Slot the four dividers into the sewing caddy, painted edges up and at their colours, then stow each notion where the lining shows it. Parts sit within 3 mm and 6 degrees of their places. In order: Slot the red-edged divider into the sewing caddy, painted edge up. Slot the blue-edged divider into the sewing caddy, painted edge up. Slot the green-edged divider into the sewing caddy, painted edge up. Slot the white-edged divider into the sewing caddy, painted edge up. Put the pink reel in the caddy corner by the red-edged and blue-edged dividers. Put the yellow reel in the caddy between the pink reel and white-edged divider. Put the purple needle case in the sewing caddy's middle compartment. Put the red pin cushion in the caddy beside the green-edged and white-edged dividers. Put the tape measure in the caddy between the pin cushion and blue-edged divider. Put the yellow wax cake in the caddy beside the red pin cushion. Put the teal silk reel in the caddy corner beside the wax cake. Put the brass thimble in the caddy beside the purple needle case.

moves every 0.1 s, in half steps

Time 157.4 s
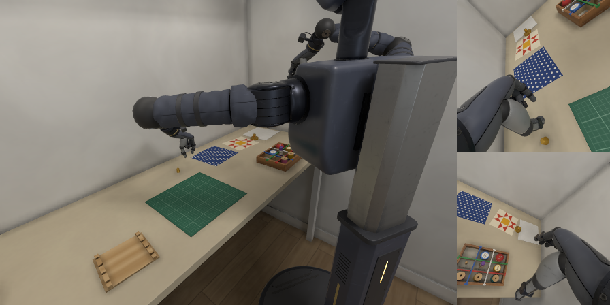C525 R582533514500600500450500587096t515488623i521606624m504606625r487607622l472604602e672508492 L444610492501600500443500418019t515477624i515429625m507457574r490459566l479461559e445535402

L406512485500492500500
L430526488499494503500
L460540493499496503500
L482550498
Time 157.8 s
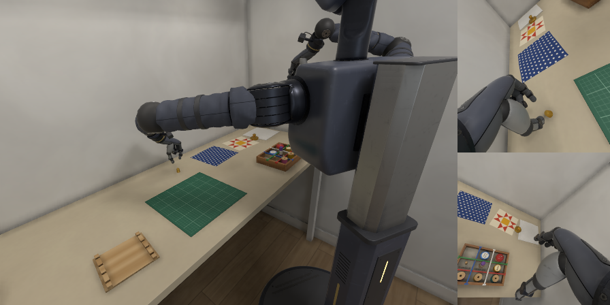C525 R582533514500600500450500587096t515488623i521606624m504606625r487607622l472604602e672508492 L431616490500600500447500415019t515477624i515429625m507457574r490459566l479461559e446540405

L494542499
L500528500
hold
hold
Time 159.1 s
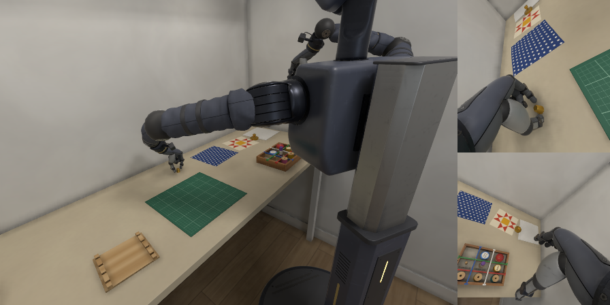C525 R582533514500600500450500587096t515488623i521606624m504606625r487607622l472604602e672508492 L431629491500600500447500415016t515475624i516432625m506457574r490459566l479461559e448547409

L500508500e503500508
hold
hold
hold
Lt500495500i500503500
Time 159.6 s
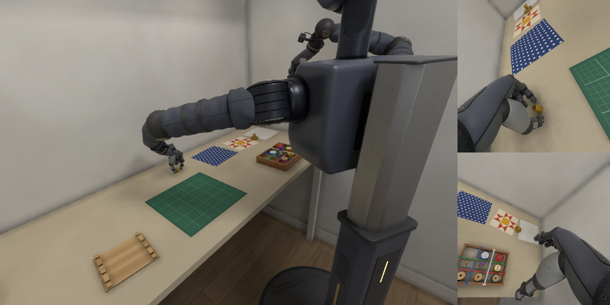C525 R582534514500600500450500587096t515488623i521606624m504606625r487607622l472604602e672508492 L431630491500600500447500415016t515475624i515432625m506457575r490459566l479461559e449547410

Lt500494500i500504500
hold
Lt500495500i500504500
Lt500496500i500504500
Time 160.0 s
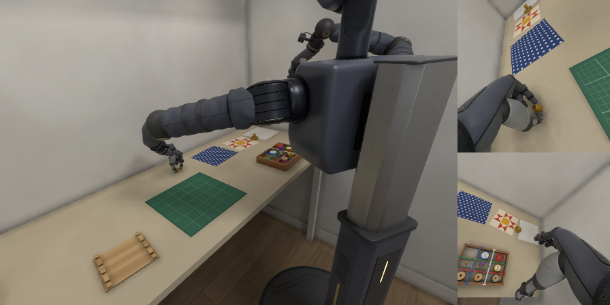C525 R582533514500600500450500587096t515488623i521606624m504606625r487607622l472604602e672508492 L431630491500600500447500415007t515468625i516436625m506457575r490459566l479461559e449547410

Lt500496500i500504500
Lt500495500i500504500
Lt500498499i500502499
Lt500494498i501506498m500500498r500500499l500500499
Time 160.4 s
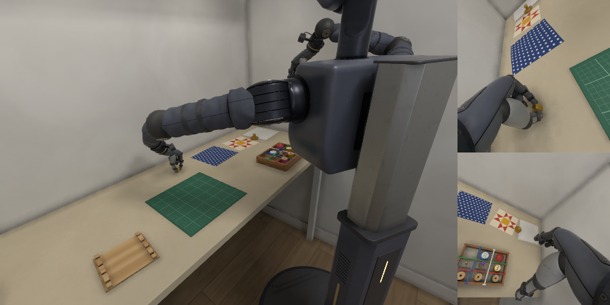C525 R582533514500600500450500587096t515488623i521606624m504606625r487607622l472604602e672508492 L431629491500600500447500415004t515466625i515438625m506457575r490459566l479461559e449547410

Lt500492497i501508497m500500497r500500497l500500497
L500498500l501500497
L500488500i501508498m500500497r500500497
L503472501m500500497r500500497l501499498
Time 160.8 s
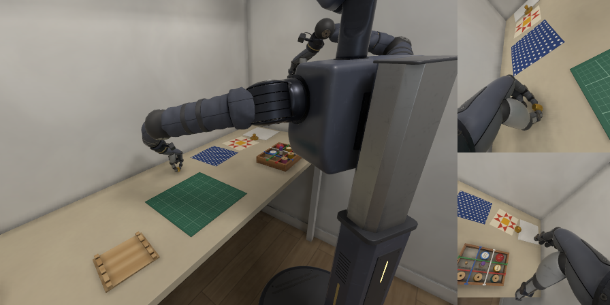C525 R582534514500600500450500587096t515488623i521606624m504606625r487607622l472604602e672508492 L431628491500600500447500415003t515465624i515439625m507456571r490460563l479461556e448546410

L512446500m500500497l500500498
L527426501m500500497r500500497l500500498
L557422503m500500497r500500497l500500498
L586432504e488452467
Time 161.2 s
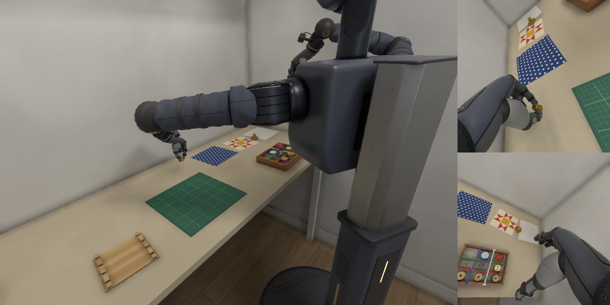C525 R582533514500600500450500587096t515488623i521606624m504606625r487607622l472604602e672508492 L440613491500600500447500415003t515465624i515439625m507456567r490460559l479460554e446538403

L604456506m500500497r500499497l500499498e493462478
L617480507e496474491
L621494507m500500497l500499498
L620496508
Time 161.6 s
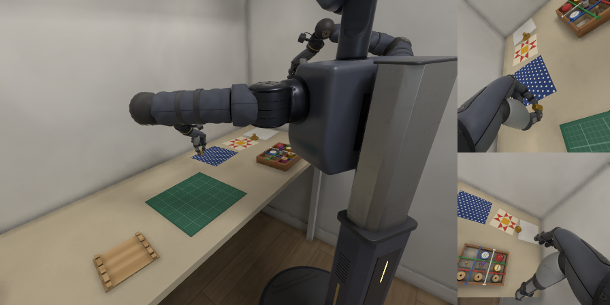C525 R582534514500600500450500587096t515488623i521606624m504606625r487607622l472604602e672508492 L466608493499600500447499415003t515465624i515439625m507456564r490459557l478459552e445532400

L621498507m500499498r500499499l500499499
L621500507e508480538
L620500508e511476550
L620500508r499499499e514480555
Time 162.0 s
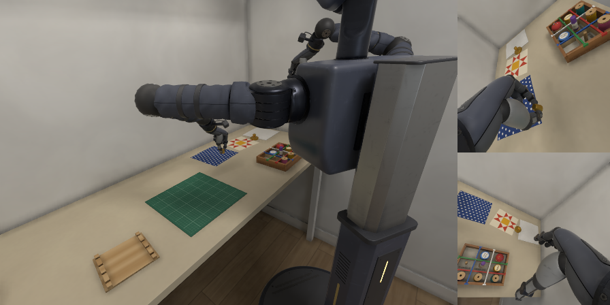C525 R582533514500600500450500587096t515488623i521606624m504606625r487607622l472604602e672508492 L492608494499600500447499415003t515465624i515439625m507455563r490458556l478458551e446527408

L621500507e520490563
L621500507e525502567
L620498508501498497500e530510571
L620498508
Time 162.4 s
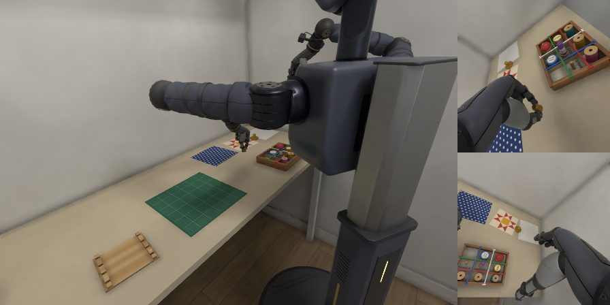C525 R582533514500600500450500587096t515488623i521606624m504606625r487607622l472604602e672508492 L519608495500600500447500415003t515465624i515439625m507455563r490457556l478458551e452527422

L620500508
L619502506
L613502508e554526575
L601508505e558522570
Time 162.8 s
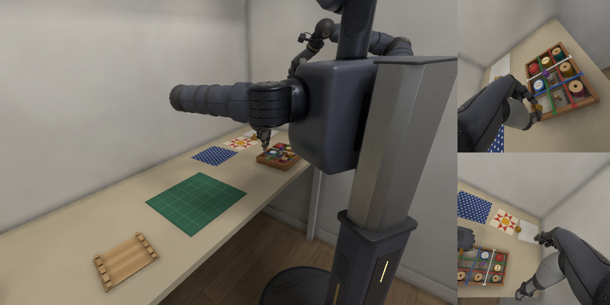C525 R582534514500600500450500587096t515488623i521606624m504606625r487607622l472604602e672508492 L545609497500600500448500415003t515465624i515439625m507455563r490457556l478458551e462533439

L574524504
L547536503
L522534500
L504524499
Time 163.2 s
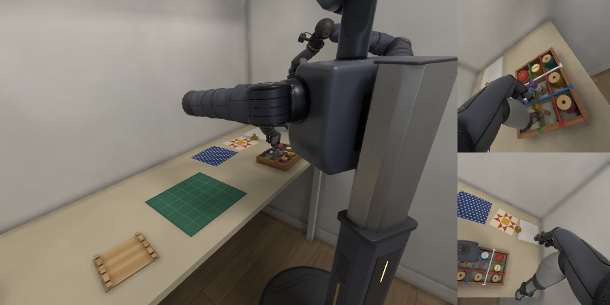C525 R582533514500600500450500587096t515488623i521606624m504606625r487607622l472604602e672508492 L554615497500600500448500415003t515465624i515439625m507455563r490457556l478458551e470540447

L497514499
hold
hold
hold
L500500500498498501500
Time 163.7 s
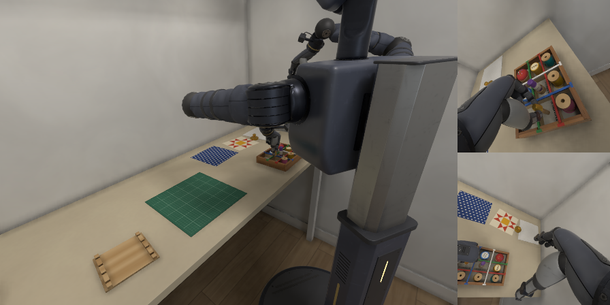C525 R582533514500600500450500587096t515488623i521606624m504606625r487607622l472604602e672508492 L554616497501600500448500415003t515465624i515439625m507455563r490457556l478458551e470541447

L499504498
L501506497498500501500
L501510497
L500510500
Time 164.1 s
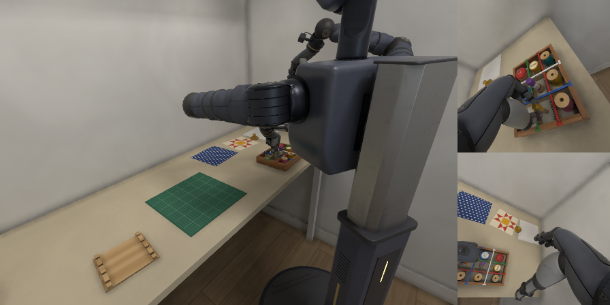C525 R582533514500600500450500587096t515488623i521606624m504606625r487607622l472604602e672508492 L554618497500600499448499414003t515465624i515439625m507455563r490457556l478458551e471542447

L500512500
L500510500
L500510500
L500510500
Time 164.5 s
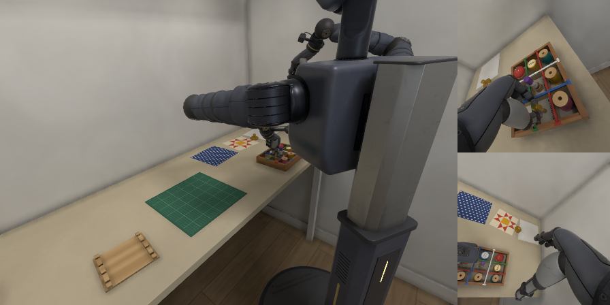C525 R582533514500600500450500587096t515488623i521606624m504606625r487607622l472604602e672508492 L554620497500600499448499414003t515465624i515439625m507455563r490457556l478458551e471544447

L500512500
L500512500
L500510500
L500506500
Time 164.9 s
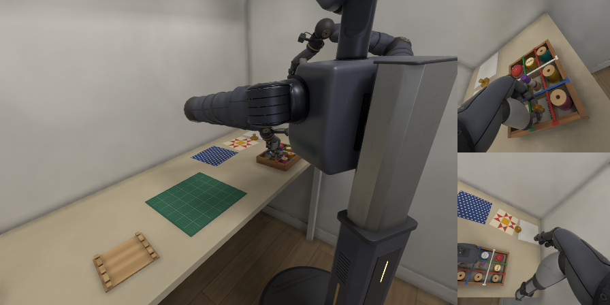C525 R582533514500600500450500587096t515488623i521606624m504606625r487607622l472604602e672508492 L554623497500600499448499414003t515465624i515439625m507455563r490457556l478458551e471546447

L500504500
hold
hold
L499500498t500495498i501506498
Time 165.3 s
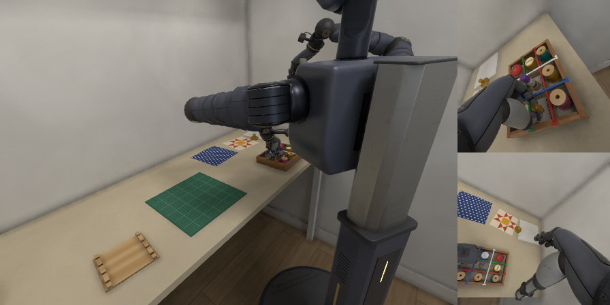C525 R582533514500600500450500587096t515488623i521606624m504606625r487607622l472604602e672508492 L554623497500600499448499414003t515465624i515439625m507455563r490457556l478458551e471546447

L499498498t500498500i500502500
Lt500501500i500499500
L500496500t500502500i500498500
L500486500t500503500i500497500
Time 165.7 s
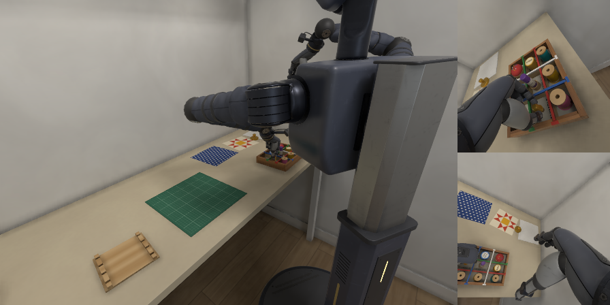C525 R582533514500600500450500587096t515488623i521606624m504606625r487607622l472604602e672508492 L554623497500600499448499414006t515467624i515437625m507455563r490457556l478458551e471546447

L500474500
L500452500t500503500m500500502r500501501l500501501e499460506
L500430500m500500504r501503503
L491412497500498500500t500502500m500501504r500502506l501502505
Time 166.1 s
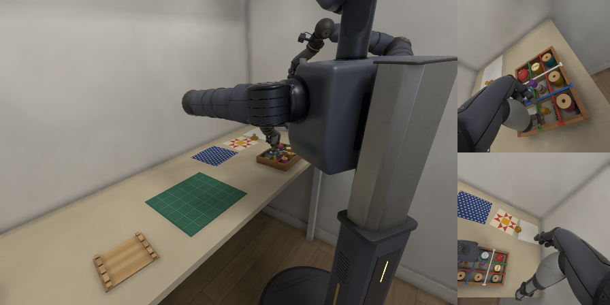C525 R582533514500600500450500587096t515488623i521606624m504606625r487607622l472604602e672508492 L553613497500600499448499414010t515470624i515435626m507455565r490459557l478459552e470538447

L477406491m499501507l501501503
L453414483500494500500m499500504r500500503l501501506
L429426475500492500500m500499504r500500502e448442436
L410442468500490500500m500500502r500500502l500501504
